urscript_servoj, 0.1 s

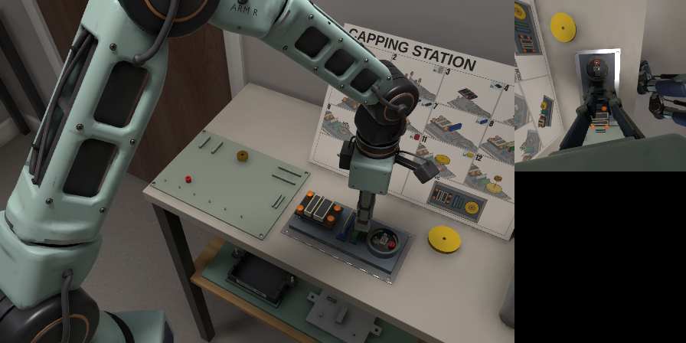R joints 44 37 -19 101 17 43 40, 297 -427 80, 1 0 -100, -93 37 -1, 16. Torso joints 334. Base. Camera -205 -255 775, 67 1 -74, -5 -100 -6
servoj([0.7601, 0.6541, -0.3338, 1.7708, 0.2996, 0.7589, 0.7043])
rq_move(226)
set_torso([0.334])
set_base([0.000, 0.000, 0.0000])

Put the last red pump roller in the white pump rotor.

servoj([0.6688, 0.6100, -0.3204, 1.8496, 0.2855, 0.7257, 0.7394])
rq_move(222)
set_base([0.000, 0.000, 0.0001])
